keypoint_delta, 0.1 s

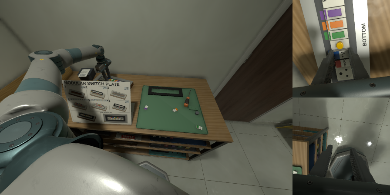R 602 425 9, 0 100 0, -12 0 -99, 44. L -349 595 720, 0 100 0, -34 0 -94, 35. Base. Head 27 50. Camera 666, 0 77 64, 100 0 0

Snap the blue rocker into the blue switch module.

R500500500 L500500500497500491504500510 B500500500
